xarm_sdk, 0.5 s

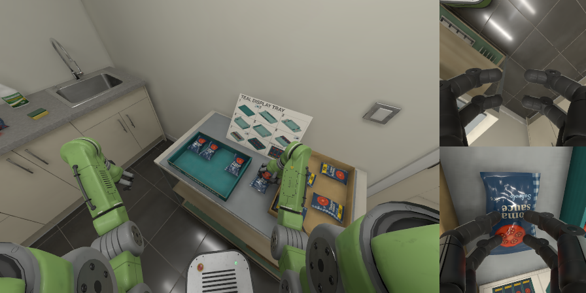R 460 -284 62, 16 19 -97, 61 75 25, 28, tips 18 -22 147, 18 22 146, -18 21 147, -18 -23 147. L 435 394 135, 0 0 -100, 0 100 0, 24, tips 19 20 131, 18 -20 131, -18 -20 131, -18 19 130. Base. Camera 110 -7 744, 65 -6 -76, -9 -100 0
right.set_servo_cartesian([460.4, -283.7, 61.9, 165.5, 0.0, 140.9])
right.set_gripper_position(186)
right.move_thumb(18.1, -21.9, 146.6)
right.move_index(18.4, 21.7, 146.5)
right.move_middle(-18.4, 21.5, 146.6)
right.move_ring(-18.4, -22.8, 147.0)
left.set_servo_cartesian([435.1, 393.8, 134.7, 180.0, 0.0, -179.9])
left.set_gripper_position(160)
left.move_thumb(18.6, 19.9, 130.7)
left.move_index(18.4, -19.8, 130.6)
left.move_middle(-18.4, -19.9, 130.7)
left.move_ring(-18.4, 19.3, 130.1)
base.move(0.0, 0.0, 0.0)

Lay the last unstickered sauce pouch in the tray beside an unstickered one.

right.set_servo_cartesian([461.6, -282.5, 57.3, 186.0, 0.0, 140.8])
right.move_thumb(18.1, -22.2, 146.7)
right.move_index(18.4, 21.8, 146.4)
right.move_middle(-18.4, 21.6, 146.9)
right.move_ring(-18.4, -20.8, 146.0)
left.set_servo_cartesian([435.0, 393.8, 134.8, 179.9, -0.1, -179.9])
left.set_gripper_position(161)
left.move_index(18.4, -20.1, 130.8)
left.move_middle(-18.4, -19.8, 130.7)
left.move_ring(-18.4, 19.5, 130.8)
base.move(-0.1, 0.0, 0.0)
